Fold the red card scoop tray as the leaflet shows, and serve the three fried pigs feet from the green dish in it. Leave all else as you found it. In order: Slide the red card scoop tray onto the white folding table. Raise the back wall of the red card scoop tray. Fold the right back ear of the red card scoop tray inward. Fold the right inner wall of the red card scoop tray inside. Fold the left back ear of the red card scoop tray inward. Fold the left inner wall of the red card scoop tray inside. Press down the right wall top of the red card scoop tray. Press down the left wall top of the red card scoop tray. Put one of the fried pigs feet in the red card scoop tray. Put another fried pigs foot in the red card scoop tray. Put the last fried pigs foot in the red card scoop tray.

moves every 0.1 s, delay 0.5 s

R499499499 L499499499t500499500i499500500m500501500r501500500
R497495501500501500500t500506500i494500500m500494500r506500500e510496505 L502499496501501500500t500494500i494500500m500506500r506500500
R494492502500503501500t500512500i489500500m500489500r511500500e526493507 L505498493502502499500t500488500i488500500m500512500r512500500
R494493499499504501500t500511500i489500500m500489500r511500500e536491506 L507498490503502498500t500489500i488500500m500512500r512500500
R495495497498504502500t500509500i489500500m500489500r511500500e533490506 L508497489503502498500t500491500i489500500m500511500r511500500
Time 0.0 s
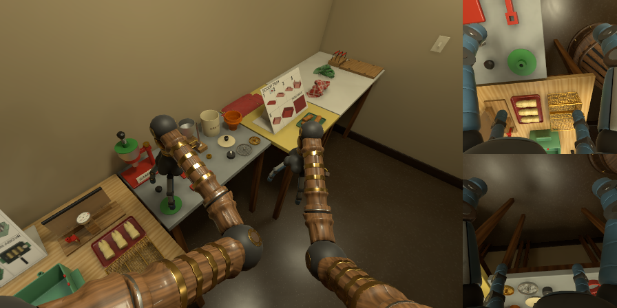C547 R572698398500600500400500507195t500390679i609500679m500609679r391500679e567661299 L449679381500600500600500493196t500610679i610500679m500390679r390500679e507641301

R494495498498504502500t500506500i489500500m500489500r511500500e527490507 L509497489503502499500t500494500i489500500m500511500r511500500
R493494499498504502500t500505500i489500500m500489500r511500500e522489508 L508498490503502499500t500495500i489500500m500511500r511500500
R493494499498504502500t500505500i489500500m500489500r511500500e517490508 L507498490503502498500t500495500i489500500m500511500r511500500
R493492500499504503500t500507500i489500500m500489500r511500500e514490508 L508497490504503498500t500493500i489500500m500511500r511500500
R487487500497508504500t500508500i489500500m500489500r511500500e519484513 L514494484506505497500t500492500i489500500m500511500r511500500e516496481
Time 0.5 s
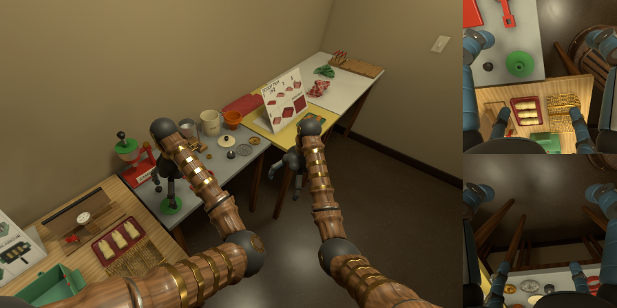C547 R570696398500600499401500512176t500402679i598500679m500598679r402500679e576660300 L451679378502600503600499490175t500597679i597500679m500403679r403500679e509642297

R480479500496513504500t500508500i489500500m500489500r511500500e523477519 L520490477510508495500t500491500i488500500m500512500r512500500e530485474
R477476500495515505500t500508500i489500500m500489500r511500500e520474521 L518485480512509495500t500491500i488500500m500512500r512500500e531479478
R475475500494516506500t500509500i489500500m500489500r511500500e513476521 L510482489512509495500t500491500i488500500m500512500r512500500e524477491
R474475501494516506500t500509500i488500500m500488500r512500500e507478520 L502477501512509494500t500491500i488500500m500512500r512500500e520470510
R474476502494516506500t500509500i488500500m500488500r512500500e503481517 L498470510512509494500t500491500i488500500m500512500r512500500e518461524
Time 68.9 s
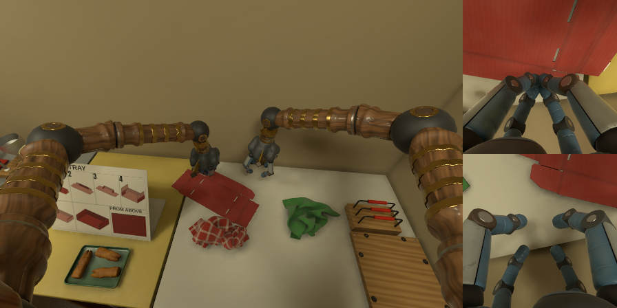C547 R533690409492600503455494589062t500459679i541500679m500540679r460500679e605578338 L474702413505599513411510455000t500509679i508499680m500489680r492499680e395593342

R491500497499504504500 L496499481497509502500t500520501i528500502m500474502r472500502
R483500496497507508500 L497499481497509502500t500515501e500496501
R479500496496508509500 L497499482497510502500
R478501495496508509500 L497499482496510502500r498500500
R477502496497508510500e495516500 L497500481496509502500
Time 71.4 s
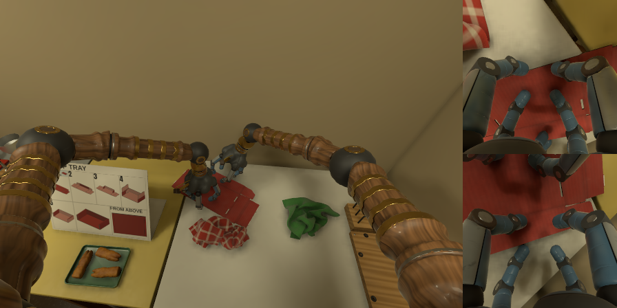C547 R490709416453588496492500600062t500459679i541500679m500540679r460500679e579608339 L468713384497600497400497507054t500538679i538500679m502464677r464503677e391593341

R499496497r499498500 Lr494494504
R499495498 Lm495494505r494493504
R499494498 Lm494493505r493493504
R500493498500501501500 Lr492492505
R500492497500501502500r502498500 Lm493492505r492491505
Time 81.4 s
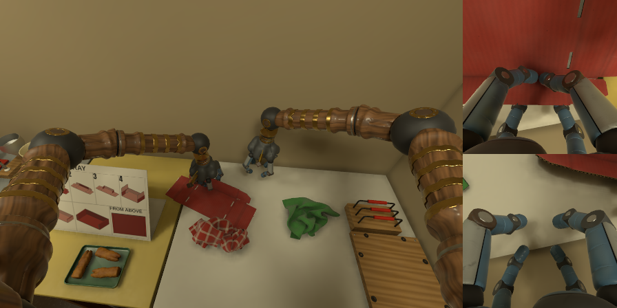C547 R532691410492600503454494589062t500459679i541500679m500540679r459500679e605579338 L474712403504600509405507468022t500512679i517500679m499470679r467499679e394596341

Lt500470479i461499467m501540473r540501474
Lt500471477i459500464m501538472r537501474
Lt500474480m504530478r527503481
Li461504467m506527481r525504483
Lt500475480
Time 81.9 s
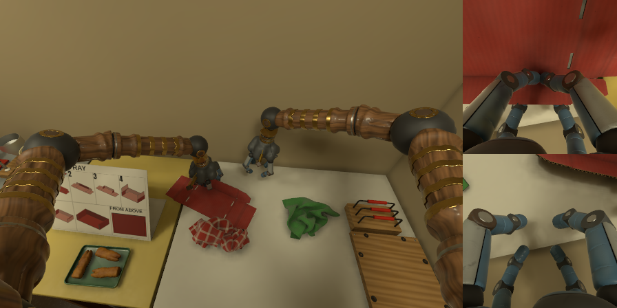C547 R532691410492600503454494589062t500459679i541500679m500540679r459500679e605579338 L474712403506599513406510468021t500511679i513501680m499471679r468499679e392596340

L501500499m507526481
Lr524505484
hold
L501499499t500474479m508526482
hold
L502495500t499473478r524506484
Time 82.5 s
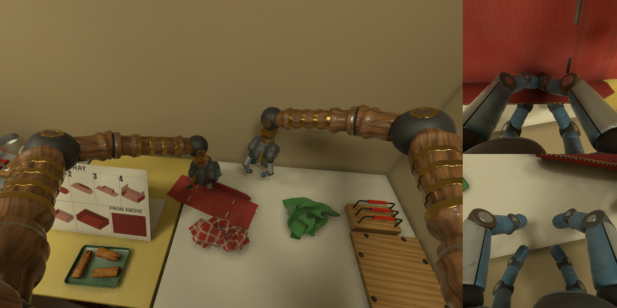C547 R532691410492600503454494589062t500459679i541500679m500540679r459500679e605579338 L474712403506599512406509469000t500505675i509496676m496485672r484497671e392596340

L505487502
R500499498 L506480506501498500500t499473478m509526482
R499499497500501500500 L505479510501496500500t499472477m509525482r523506484
R498499496 L500483514500493500500e507493505
R498499496501501501500 L494487520500491499500e509495506
R499499497 L492491518500493499500t499472476m510525482r522507485
R499499498500501500500 L495496509501496500500t499471476m510525483
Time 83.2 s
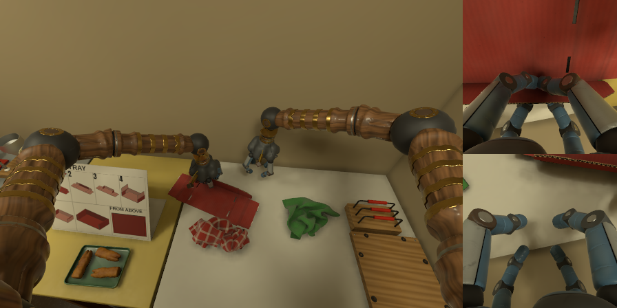C547 R532691410492600503454494589062t500459679i541500679m500540679r459500679e605579338 L475708404506599513406510468000t500504675i509496676m496485672r484497672e392595341

L499499501501499500500t499471476m511524483r522507486
R500499499 Lt499471475r521507486
Lt499471475
Lt498470474m512524483
R501501500 Lt498470475
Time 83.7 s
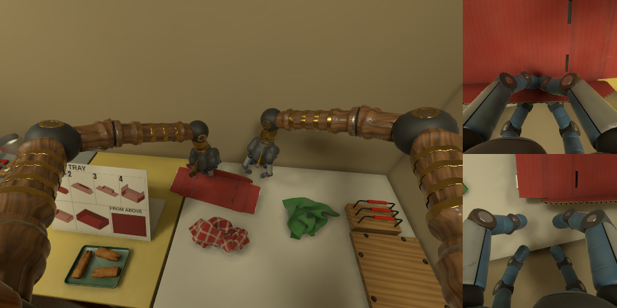C547 R531691408491600503456493590062t500459679i541500679m500540679r459500679e606578338 L473701412505599513410510457000t500504675i509496676m496485672r485498672e394591343

R504511505500497500500 Lt498470474m512523484r520508487
R506519508500495500500 Lt498470474
R503517500 Lt498470473m513523484
R499509491 Lt498469473
R497504486 Lt498469473r520508488
R497502484500500499500e498499501 Lt498469473
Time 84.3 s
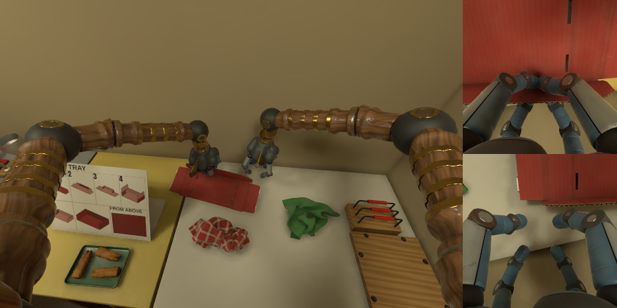C547 R531691409491600503456494590062t500459679i541500679m500540679r459500679e606579338 L473701413505599513410510457000t500504675i509495676m496485672r485497672e394591343

R498502485 Lt498469472m514522485r519509488
R497502487500500498500 Lt498469472
R498502488499500498500 Lt498468472
R497501487499499498500 Lt498468471r519510488
R496501487499499498500 Lt498468471m513521486
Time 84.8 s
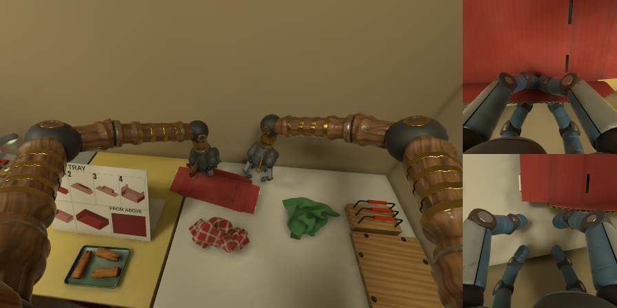C547 R532698408491600502453494588062t500459679i541500679m500540679r459500679e605584338 L473702412505599513410510457000t500504675i509495676m496485672r484497672e394591342

R495500487500500497500i501499500 Lt497468470
R494500489 Lt497468470r519511488
R492500489499500498500e490499504 Lt497468470m514520486
R490501490499500499500i501499500e488500505 Lt497467470m514520487r518512489
R486501491 Lt497467469
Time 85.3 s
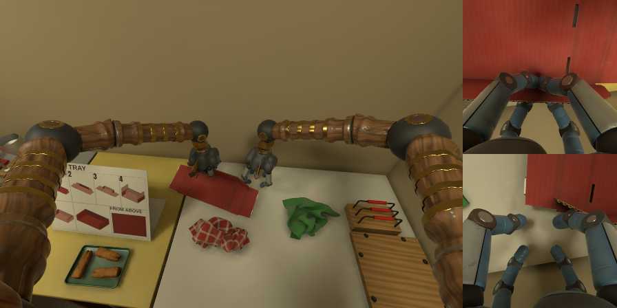C547 R531700401494600502452496588062t500459679i540501679m500540679r459500679e606582338 L473702413505599513410510457000t500504675i510496677m497485672r484497672e395591343

R484500493 Lt497467469
R482499496i502500500 Lt497467469
R480498501 Lt497467468r517512489
R479497505 Lt497467469m515519488
R481496509501500501500e481504505 Lt497467469r517513490
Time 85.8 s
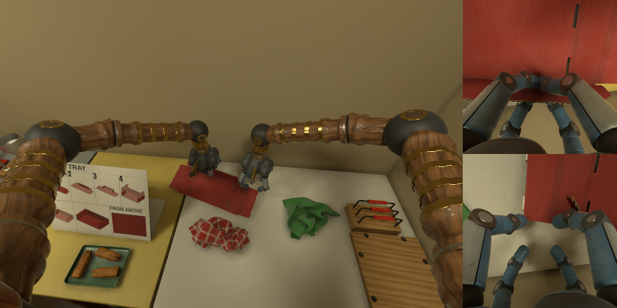C547 R527700396498600501452498588062t500459679i540500679m500540679r459500679e603580339 L473701413505599513410510457000t500504675i510496677m497485672r484497672e394591343

R483495512501500503500i501501501e484504504 Lt497467469
R488495515502500505500 Lt497467469
R492496516502500506500 Lt497467469
R497496517502500505500i500502500 Lt497467469m516519488r516513490
R500496515502500504500 Lt497467469
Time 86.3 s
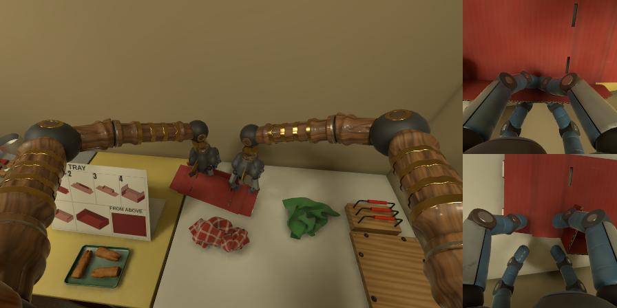C547 R517700395498600500452499588062t500459679i541499678m500540679r459500679e595582342 L473701413505599513410510457000t500504675i510496677m497485673r484497672e394591343

R501497509 Lt497467469
Lt497467469r516513491
Ri499502500 Lt497467469m517519488
Ri498502499 Lt497467469r515513491
R501496498 Lt497467469
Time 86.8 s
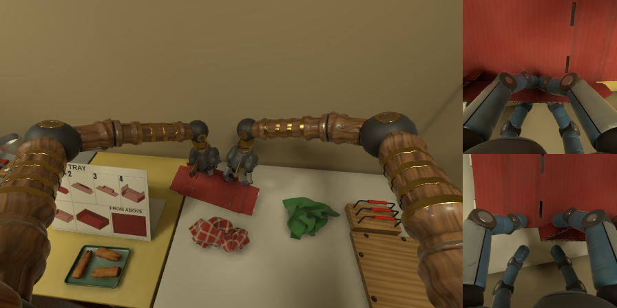C547 R510698404490600503452493587062t500459679i542499679m500540679r459500679e592585342 L473701413505599513410510457000t500504675i510495677m497485673r484497672e395591343

R505483496e505491500 Lt497467469
R510472493500500501500i498502499e514483498 Lt497467469m518518488
R517477486498496504500e525491493 Lt497467469
R523491479496491506500i499500500e532504488 Lt497467469r514514492
R523501477494488508500e529516487 Lt497467469
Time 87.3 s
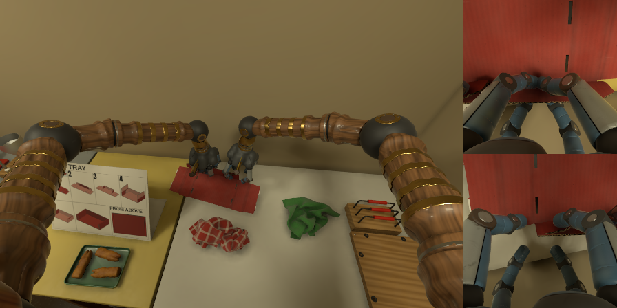C547 R510697406489599504452491587062t500459679i542500679m500540679r459500679e592585342 L473701413505599513410510457000t500504675i509495676m497485673r484497672e395591343

R519503479494486509500i500498501e526519486 Lt497467469
R515503481494486509500 Lt497467469
R514504481494486509500 Lt497467469m519518489
R514504482494486509500 Lt497467469
R515506482494486509500 Lt497467469
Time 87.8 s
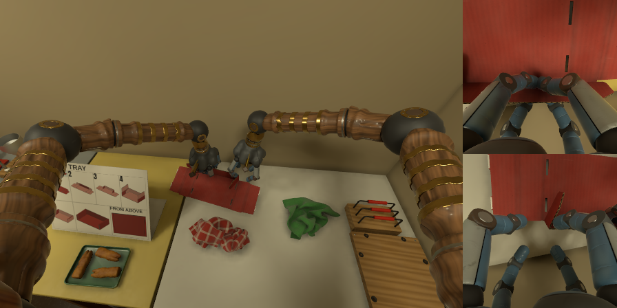C547 R516689401484599501447491584062t500459679i540502678m500540679r459500679e604580339 L473701413505599513410510457000t500504675i509495676m497485673r484497672e395591343

R517508480494486509500 Lt497467469
R518512479495487509500e507521490 Lt497467469r513515492
R517523483496492505500 Lt497467468
R513531488498497502500 Lt497467469
R504530494 Lt497467469
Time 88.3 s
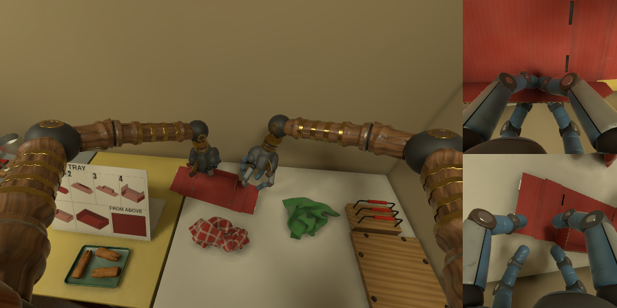C547 R524691390470594484428488569062t500459679i540500679m500540679r459500679e616590331 L473701413505599513410510457000t500504675i509495677m497485673r484497672e394591343

R493521500 Lt497467469
R483510504e479505511 Lt497467469
R479501506 Lt497467469
R486498503 Lt497467469
R495498500 Lt497467469
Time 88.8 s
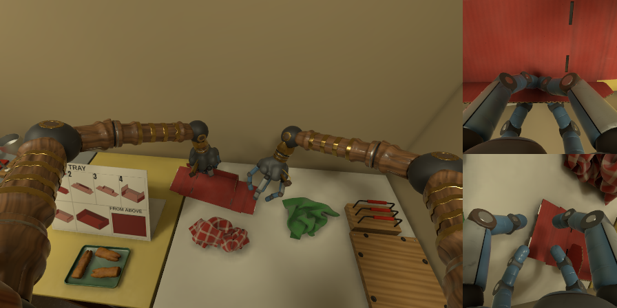C547 R533701381462588471419484556062t500459679i540500679m500540679r459500679e621602325 L473702413505599513410510457000t500504675i510495677m497485673r484498672e394591343

Lt497467469
Lt497467469
Lt497467469
Lt497467469
L500505499t497467469
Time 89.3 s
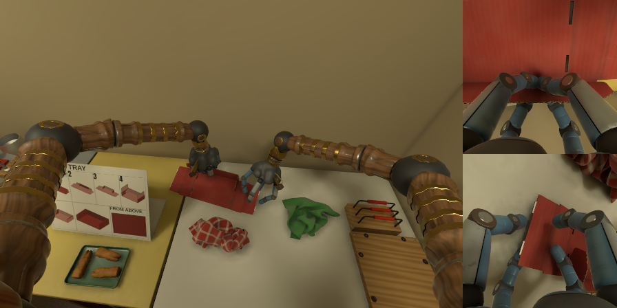C547 R526707383462588471419484556061t500459679i540500679m500540679r459500679e614605328 L473702413505599513410510457000t500504675i510495677m497485673r484498672e395591343

L500515499t497467469
R500497499 L500522498t497467469m519518488
R499492499 L500523498t497467469
R497488500 L500519498t497467469
R496487500 L500515498t497467469e508509501
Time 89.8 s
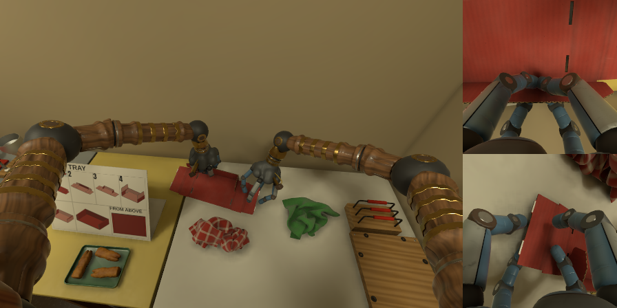C547 R526706383462588471419484556062t500459679i540500679m500540679r459500679e614605328 L473701413505599513410510457000t500504675i510495677m497485673r484498672e394591343

R493486500501502500500 L500510499t497467468
R490484500503506500500 L500506499t497467469
R487484500504511501500r502501499 Lt500476481m503529477r527503479
R484485501505514501500r503501499e511490497
R481486501506516501500e510488498
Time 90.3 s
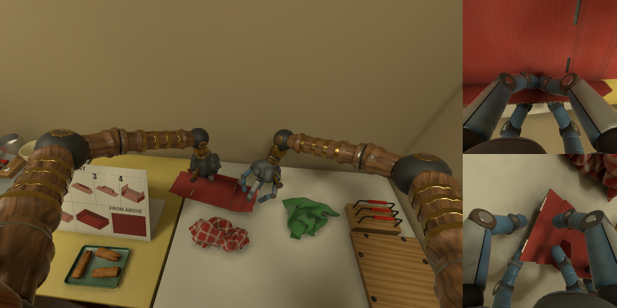C547 R525704383462588471419484556062t500459679i540500679m500540679r459500679e615603328 L473712413505599513410510457000t500504675i510496677m497485673r484498673e397598342

R478487500506517501500e506488500 Lm505528479r526504481
R477488500506517500500r504502499
R476490500506516500500
R474491500506516501500r504502499
R472493500506515501500e490492508
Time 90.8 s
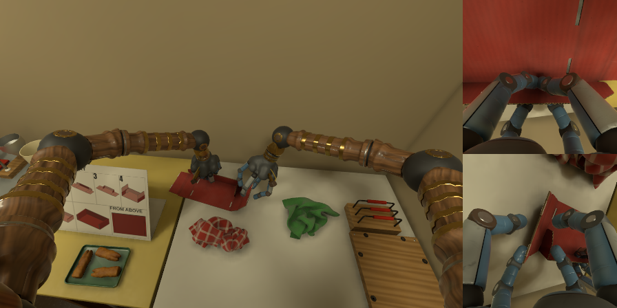C547 R519696385459589482428480566062t500459679i540500679m500540679r457499679e619599328 L473713413505599513410510457000t500504675i509496676m496485672r484497672e398598343

R473496502505511505500e493501504
R477500504505505511500e501519495 Lm506527479
R481507504505501515500r503501499e507535486 Lm504528479
R483514504506500518500e507543482
R497511500504500512500
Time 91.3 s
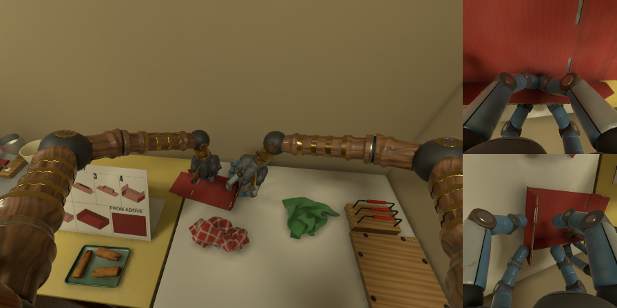C547 R507691386457590505452472583062t500459679i540500679m500540679r459500679e620591330 L473713413505599513410510457000t500504675i509496676m496485672r485497672e398598343

R522499493501500502500r499500500
R539491488499500494500
R544493484497500491500r497499501e523474492
R543497480496500489500e519472494
R542498477496500488500e516474494
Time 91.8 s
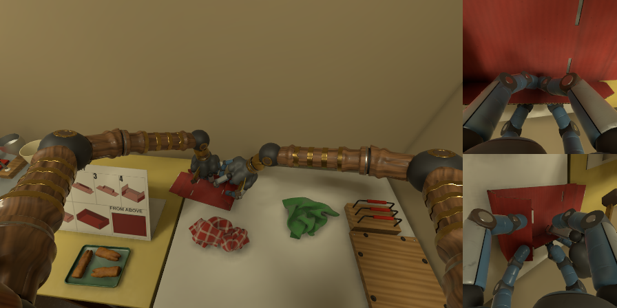C547 R494692389441579518468456584062t500459679i540500679m500540679r461501678e620601327 L473713413504599513410510457000t500504675i509496676m495485672r485497672e398598343

R532499480496500490500e511479496
R516500490
R504500497499499498500
hold
hold
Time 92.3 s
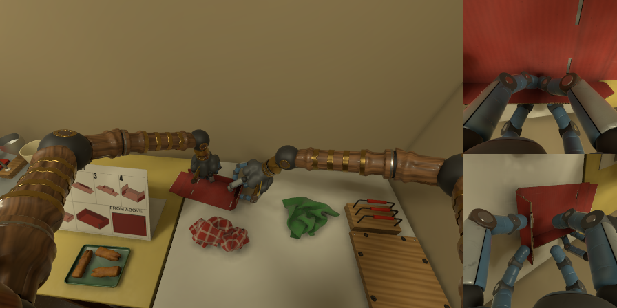C547 R512690382448583517465461585062t500459679i540500679m500540679r460500679e632594320 L473713413505599513410510457000t500504675i509496676m495485672r485497672e398598343

R513501500499501497500
R526504500498502495500 L499505499500499500500
R525512498e505498496
R515521496e502506497 L500505500500499500500
R505525498500500499500e496516500 L500505500500500500500
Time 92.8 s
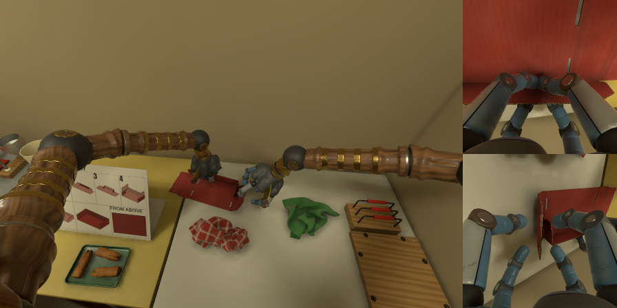C547 R521690377455588514461466586062t500459679i540500679m500540679r459500679e636588319 L473713413505599513410510457000t500504675i509496676m495485672r485497672e398598343

R497524500e492520502 L499505500500500500500
R486515503501500502500e489517505 L499505500500499500500
R477505507502500504500 L499505500499499500500
R474496508502500505500
R474492508502500506500
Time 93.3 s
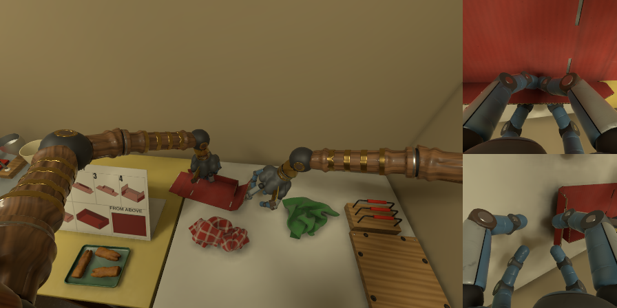C547 R530696377459590513461470587062t500459679i540500679m500540679r459500679e638587317 L473713413504599512410509457000t500504675i509496676m495486672r485497672e398598344

R473495507502500506500m500501500e489512505
R473500508502500506500e486513507
R477505507
R482509505
R489510503i501501500m501501500
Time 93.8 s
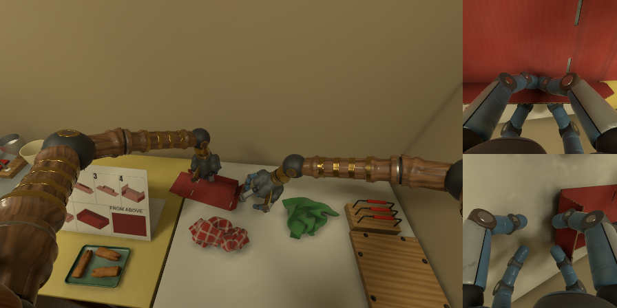C547 R522702379455588514463467586062t500459679i540500679m500540679r459500679e634596318 L473713413504599510410508457000t500504675i509496676m495486672r485496671e399599344

R495511500500500498500
R498512500500500496500i502502500
R497512500499501495500m501502501
R495507501498501493500i501500501m500501501
R494501501497500491500
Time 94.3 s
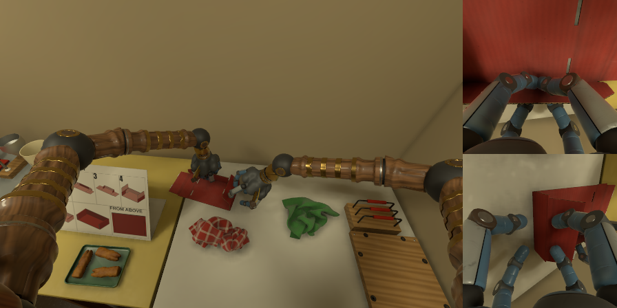C547 R510703384448584516465462586061t500459679i540499679m500540678r459500679e627601322 L473713414504599510410508457000t500504675i509496676m495486672r485496671e399598344

R492498502497500490500i499497501m497499501e475484521
R490497502497500490500m497498500
R489499503497500488500i499497500
R489502503496500486500
R492505502495500483500i499498500m499499500
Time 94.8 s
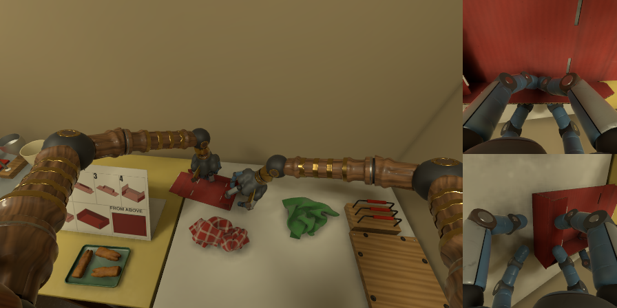C547 R507706384453587515464465586064t500459679i542503678m503543679r459500679e622602325 L473713414504599510410508457000t500504675i509495676m495486672r485496671e399599344

R496509500494500482500i499499500m499499500e450489522
R498513499494500481500
R500514499495500482500
R500508500497500488500
hold
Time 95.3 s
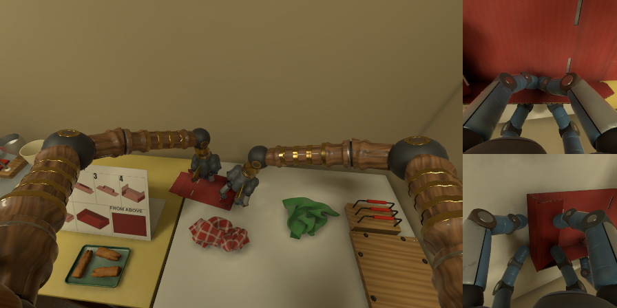C547 R503706386471595510458478588063t500459679i541500679m500541679r459500679e607594336 L473713414504599510410508457000t500504675i509495676m495486672r485496671e399598344

R502500499 L500505499r525504481
hold
Rt500503500m500499500r503500500
Rt500506500i499500500r505500500
Rr505500500
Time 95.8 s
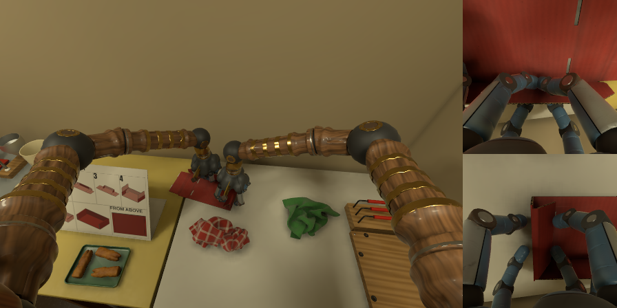C547 R503710386499600500454499589062t500459679i541500679m500541679r459500679e586591343 L474713413504599510410508457000t500504675i509495676m495485672r485496671e400598344

Rt500506500r505500500
Rt500506500r505500500
R501500499t500506500r505500500
Rt500506500r505500500
Rt500506500r505500500
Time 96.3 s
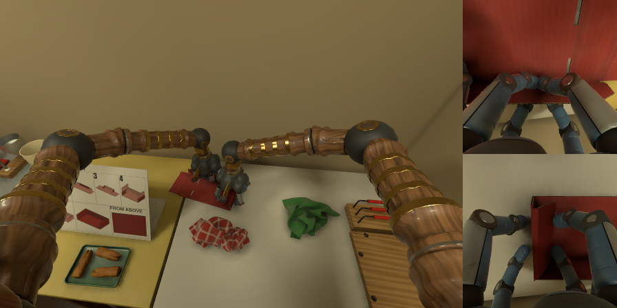C547 R503710386500600500454500589060t500462679i541500679m500541679r461500679e585591343 L474713413504599510410508457000t500504675i509495676m495485672r485496671e400598344

Rt500506500r505500500
Rt500501499r505500500
R501500499r506500500
Rt500502499i498499499m500497499r501500499
R501500499t500515494i480499492m500480492r517500491
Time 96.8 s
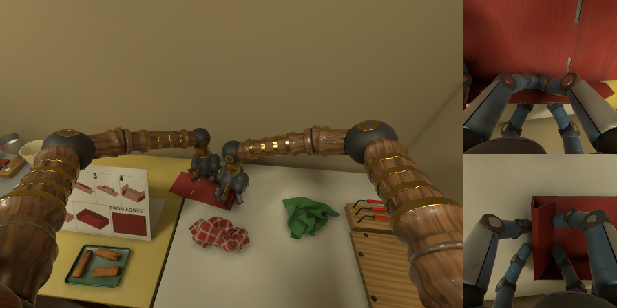C547 R503710385500600500454499589051t500471679i542501680m500541680r469500679e585591343 L474713413504599510410508457000t500504675i509495676m495485672r485496671e400598344

Rt500526486i464499482m499464482r533500479
R501500499t500532479i456499473m499456473r542501469
Ri466497480m496467480r534503474
R499499500i477491487m492476486r529507478
Rt500523484i485492493m493484492r526504480 L501505498501500500500
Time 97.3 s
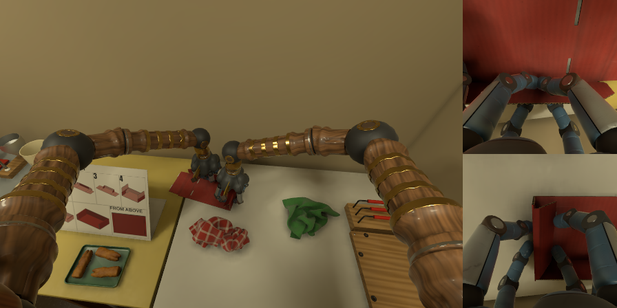C547 R503710385500600501454499589047t500474679i541501679m501541679r474500679e585591343 L473713413504599510410508457000t500504675i509495676m495485672r485496671e400598344

R499497500i486491493m493485492r527504478 L501505498
Rt500524483m492485492r528504477
hold
R500498500t500525481i487489493m491486492r529504475
hold
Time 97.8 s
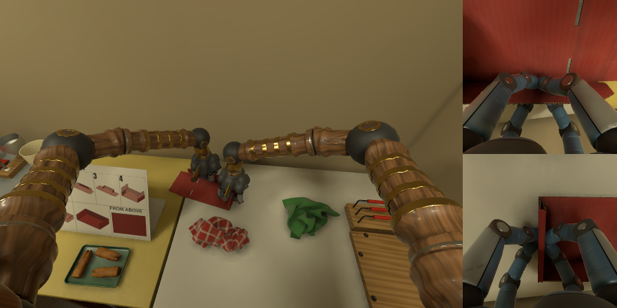C547 R504711385500600500454500589009t500487674i515505668m504515668r490496671e586591343 L473713413504599510410508457000t500504675i509496676m495486672r485496671e399598344

R500499500t500525480i488488494m490487493r530504474
Rt500526479r531504473
R500500499i489487494m489488494r531504472
R501501499t500527478r532504471
R501502499t501528476m489488493r527503479
R501503499t501529475
R501505499t501528476i490486495m488488494
R501507500
R501508500t501528476i490485495m488489494
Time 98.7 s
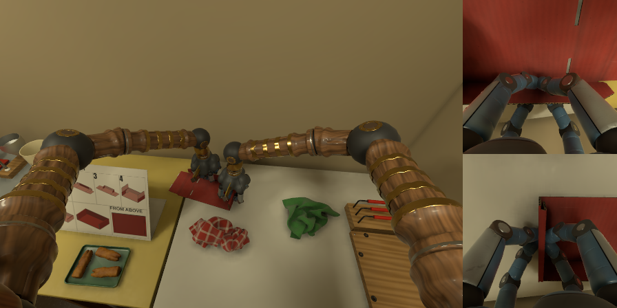C547 R504711385500600501454499589009t500487674i515505670m504516670r490497671e587591343 L473713414504599510410508457000t500504675i509495676m495486672r485496671e399598344

R501510500
Rt500520486i480495485m496479485r526503480
hold
hold
R501510499
R501511499i480495486
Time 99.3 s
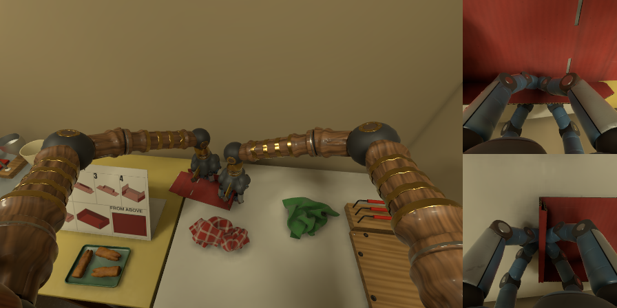C547 R504711385500600501454499589008t500488673i516505670m504516670r490497671e587592344 L473713414504599511410508457000t500504675i509495676m495486672r485496671e400598344

R501513499e493507500
R501514499
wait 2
R501512499t500511493i490497494m498489494r514502491 Lm505528479
R501510499t500501500i499500500m500499500r501500500
R500509499t500499500i501500500m500501500r499500500
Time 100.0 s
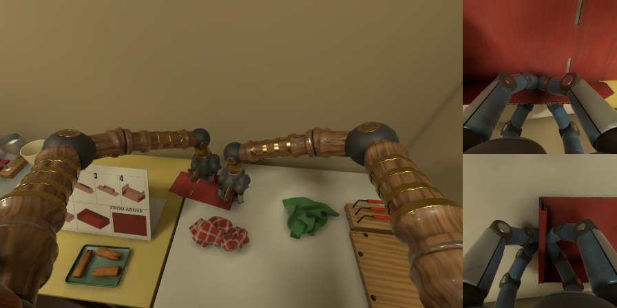C547 R504712386500600501454499589008t500488673i516505669m505516669r490497670e586592344 L473713414504599511410508457000t500504675i509495676m495486672r484496671e400599345

R500506499t500499499i501500500m500502500r499500500
R500499499t500499499i502500500m500502500r499500500
R500496499t500498499i502500500m500502500r498500500
R500495499t500486502i515497505m497515505r485501504
R500495499t500478503i525496507m496524507r474503506
R501496499t500479504i522496507m496522507r475503506
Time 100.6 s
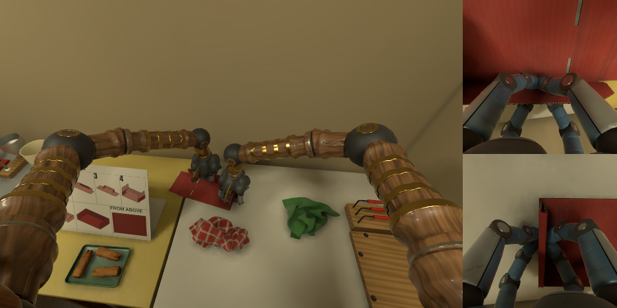C547 R504714385500600500454500589012t500486675i517505670m505517670r488497671e586592343 L473713414504599510410508457000t500504675i509495676m495486672r485496671e400598344

R501496499i513497504m498512504
R500496499i503498502m499504502r494501502
R500497499i499499501m499499501
Ri498500501r499500501
R501499499
